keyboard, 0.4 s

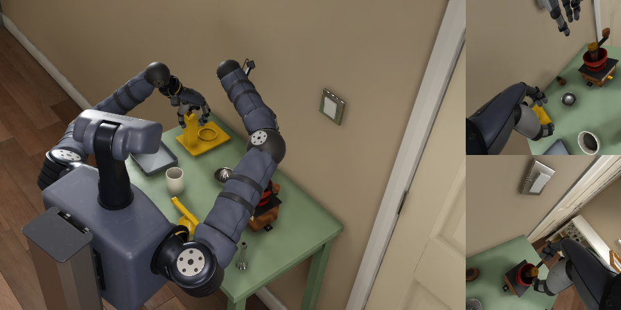R 142 1134 1301, 0 100 1, 89 0 -45, 45, tips 15 17 124, 24 77 126, 6 77 125, -10 40 66, -22 39 60. L -62 1189 1411, 0 100 0, -92 -1 -40, 43, tips 15 -18 124, 24 -75 125, 6 -76 125, -10 -40 66, -22 -39 60. Base. Camera 1449, 4 68 73, 100 -5 0

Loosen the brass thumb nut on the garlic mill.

R> d7 f56 s37 e22 x14 thumb 0 5 0 index 0 -4 0 middle 0 -4 0 ring 0 0 -1 little 0 0 -1 L> d12 f3 s7 e2 x10 thumb 1 -5 -1 index -1 5 0 middle 0 3 -1 ring 0 0 -2 little 0 0 -1
